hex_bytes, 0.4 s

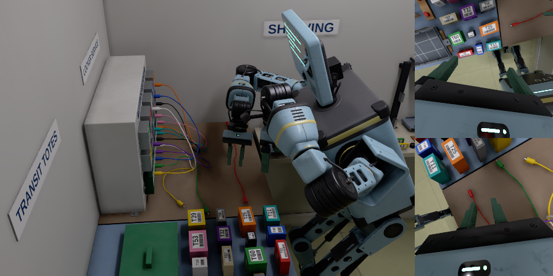R 100 929 1294, -12 81 -57, -98 0 21, 32. L 189 722 1031, 0 100 1, 41 0 91, 110. Base. Camera 1056, 0 53 85, 100 1 0

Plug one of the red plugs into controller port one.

807604AF99D17FB58DB49800800800800800800000800800800
